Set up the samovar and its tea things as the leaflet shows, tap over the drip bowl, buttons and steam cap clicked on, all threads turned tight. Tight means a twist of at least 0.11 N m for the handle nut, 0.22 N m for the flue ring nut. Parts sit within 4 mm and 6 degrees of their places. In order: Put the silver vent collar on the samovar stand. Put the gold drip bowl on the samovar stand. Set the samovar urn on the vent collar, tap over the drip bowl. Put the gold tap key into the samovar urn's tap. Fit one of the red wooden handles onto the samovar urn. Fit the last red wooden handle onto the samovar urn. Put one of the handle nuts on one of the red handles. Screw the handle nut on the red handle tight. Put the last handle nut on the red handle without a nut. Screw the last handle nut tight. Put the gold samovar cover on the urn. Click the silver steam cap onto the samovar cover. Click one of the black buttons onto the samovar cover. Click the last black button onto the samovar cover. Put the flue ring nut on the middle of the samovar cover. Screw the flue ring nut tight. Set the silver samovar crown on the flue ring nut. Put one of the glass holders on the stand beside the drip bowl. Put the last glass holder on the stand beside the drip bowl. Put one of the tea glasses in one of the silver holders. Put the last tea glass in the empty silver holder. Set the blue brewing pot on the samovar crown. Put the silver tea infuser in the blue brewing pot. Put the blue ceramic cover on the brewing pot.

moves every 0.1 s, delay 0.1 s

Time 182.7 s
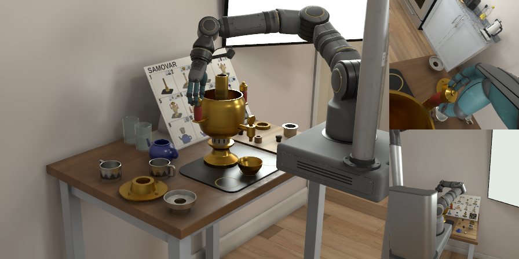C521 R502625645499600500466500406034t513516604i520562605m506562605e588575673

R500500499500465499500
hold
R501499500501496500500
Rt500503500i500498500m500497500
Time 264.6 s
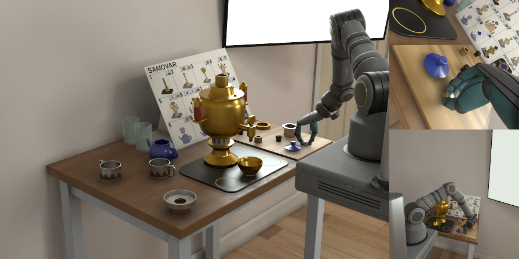C521 R593679696500600500406500535010t513527604i520549605m505550605e605572642

R490459494500488500500
R483453490500484500500
R475450485500482500500e488473477
R470451482500481500500e487475475
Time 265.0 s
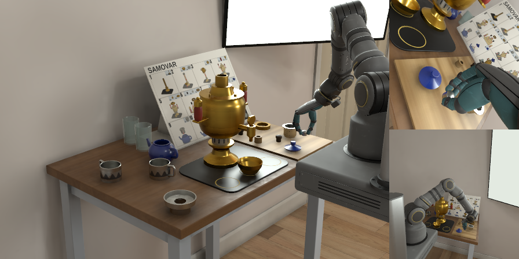C521 R590667694500600500403500523010t513527604i520549605m505550605e604564637

R467453480499482500500
R465455479499482500500
R464456478499483500500
R463457477499483500500
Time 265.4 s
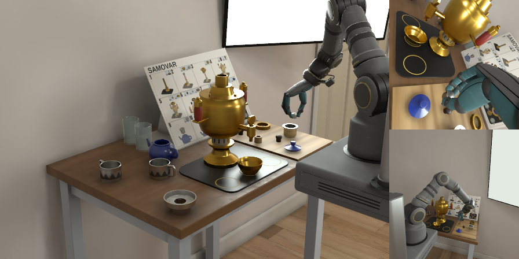C521 R579649687500600500400500500010t513527604i520549605m505550605e600555628

R462458477499483500500
R461458476500483500500
R461460476500483500500
R461461475499483500500
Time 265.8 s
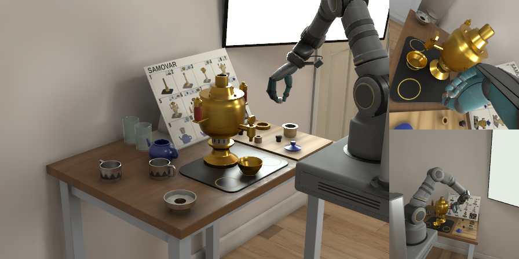C521 R565633678501600500402501478010t513527604i520549605m505550605e598549619

R459463475499483500500
R458464475499483500500
R456467473499482501500
R456472473499482501500
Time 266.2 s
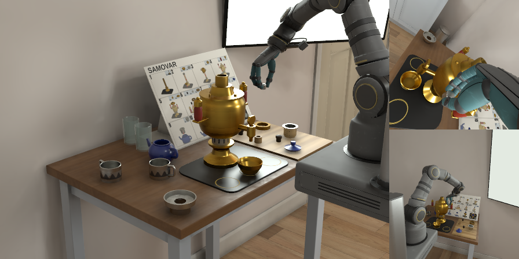C521 R550619669501600500409501458010t513527604i520549605m505550605e597546613

R456483473500481500500
R459495475500481500500
R470512481500482500500
R482523489499485501500
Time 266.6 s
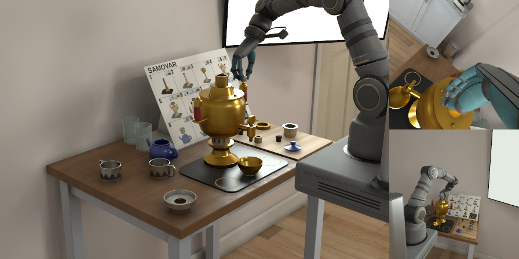C521 R534612658501600500422501437010t513527604i520549605m505550605e592547612

R493520496499490501500
R498510499
hold
hold
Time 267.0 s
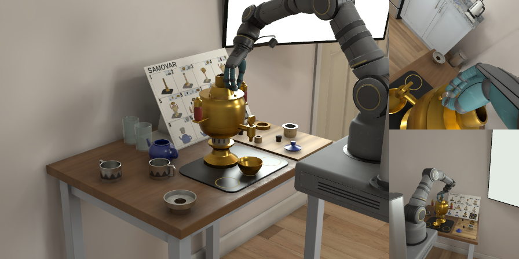C521 R530618656500600499432500427010t513527604i520549605m505550605e588551615

hold
R501500500
R501501499500500499500
R501502499
R500503499
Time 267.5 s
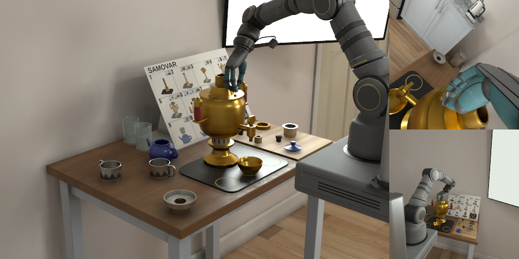C521 R530619655501600500432500427010t513527604i520549605m505550605e588551615

R500505500
R500506500
R501508500
R501508500e495501499
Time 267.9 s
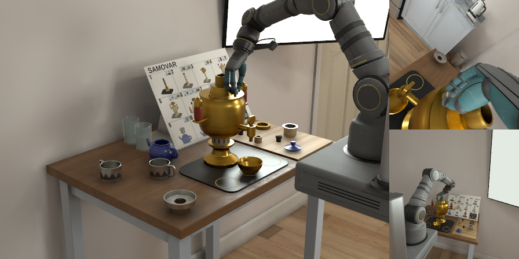C521 R530621655501600500432500427010t513527604i520549605m505550605e588551615

Rt500514496m500494498e496501499
hold
R500501501
hold
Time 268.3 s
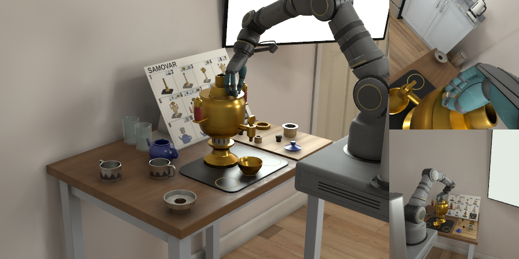C521 R530622655501600500432500427010t513527605i520549605m505550606e587551615

hold
Rt500507498i500497499m500496499
Rt500499500i500499500m500499500
Ri500501500m500501500
Rt500498500i499502500m500502500
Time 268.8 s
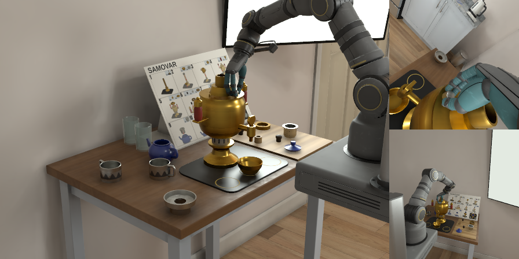C521 R530622655501600500432500427011t513526605i520549606m506551606e587551615

Rt500498500i499503500m500503500
Rt500498500i500503500m500503500
Rt500496500i500506500m500506500
Rt500498500m500504500
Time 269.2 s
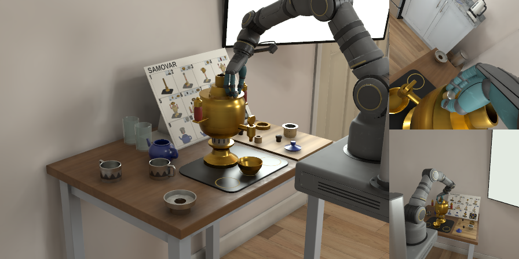C521 R530623655501600500432500427017t513523605i519552606m506553606e587551615

hold
Rm500501499
R500499500m500500499
R501497501
R501496501t500506500i500494500m500495500
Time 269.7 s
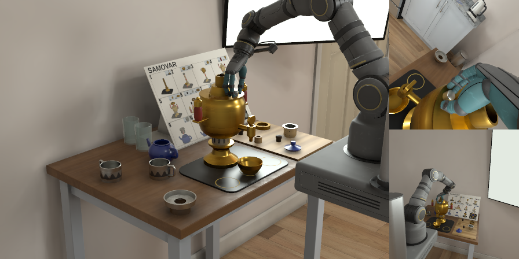C521 R530623655501600500432500427023t513521605i520557606m506557605e587551615

hold
Rt500506500i500494500m500495500
Rt500506500i500494500m500495500
Rt500501500m500495500
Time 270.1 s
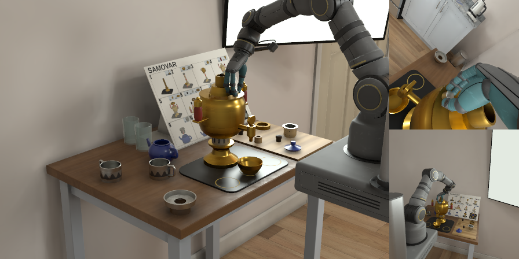C521 R530622655501600500432500427014t513526605i520552606m506553605e587551615

Rt500505498i500497499m500498499
Rt501513495i499494497m499495497
Rt502522492i498491496m499493496
Rt502521492m499492496
R500502500i498490496m500491496
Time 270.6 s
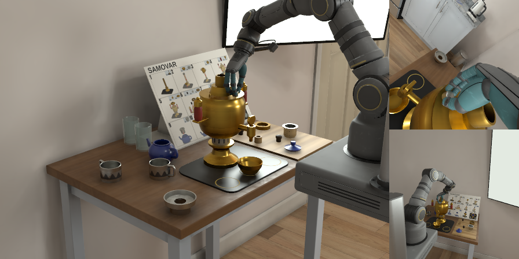C521 R530622655501600500432500427009t513528604i520550605m505551605e587551615

R500504500t502517494i499491497m500492496
R500506500t502513495i499493497m500493497
R500506501t502516494i499492497
Rt502518493m499492497
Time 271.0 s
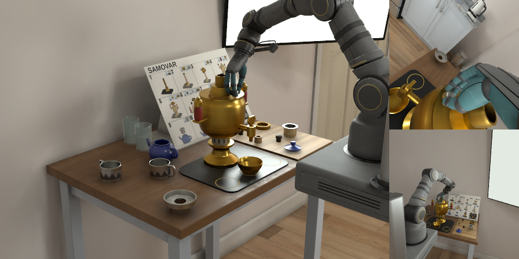C521 R530622655501600500432500427009t513528604i521549605m505551605e587551615

R500505501t502520493i498491497m499491497
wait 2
R500503501m500491496
R500500501
R499498501
R500497501
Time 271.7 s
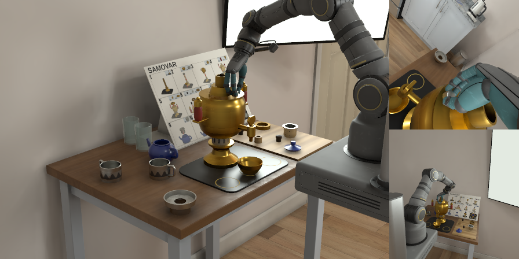C521 R530622655501600500432500427009t513529604i520549605m505551605e587551615

R500497500
hold
R500498500
hold
